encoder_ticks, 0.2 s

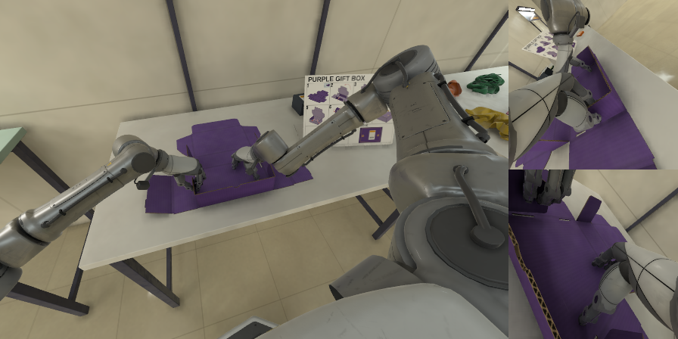R joints 80 68 -118 116 13 -38 95, 614 -252 816, 6 -7 -100, 94 33 4, 103, tips 9 -11 132, 24 105 137, 7 111 136, -11 113 132. L joints 58 29 -57 98 80 -61 -30, 602 -59 852, 7 -8 -99, 12 99 -7, 0, tips 17 -40 134, 25 -53 135, 7 -54 135, -11 -55 131. Torso joints 687. Base. Head -27 46. Camera 123 -36 1387, 62 -32 -72, -46 -89 0
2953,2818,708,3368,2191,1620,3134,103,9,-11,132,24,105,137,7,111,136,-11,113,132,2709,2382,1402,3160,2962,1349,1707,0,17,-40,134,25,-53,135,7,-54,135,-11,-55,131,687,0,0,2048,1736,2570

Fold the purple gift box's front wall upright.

2936,2810,708,3354,2183,1627,3138,88,10,-6,133,26,98,138,6,107,137,-11,113,132,2709,2379,1402,3155,2962,1350,1705,0,16,-61,126,23,-44,131,7,-49,133,-11,-48,128,685,0,0,2048,1737,2570
